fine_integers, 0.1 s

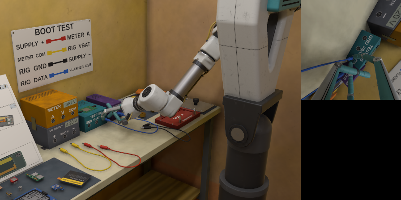R 697 -220 32, 84 -2 -54, 53 -2 84, 44, tips 0 53 154, 14 7 199, -14 7 199. Base. Camera -296 766 646, 57 -74 -36, -79 -62 1
69733,-22041,3169,16340,15821,8729,4405,0,5346,15422,1413,717,19898,-1425,722,19939,0,0,0

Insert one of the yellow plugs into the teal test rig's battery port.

69575,-22043,3438,16340,15823,8730,4387,0,5291,15371,1400,647,19890,-1394,687,19928,2,3,0
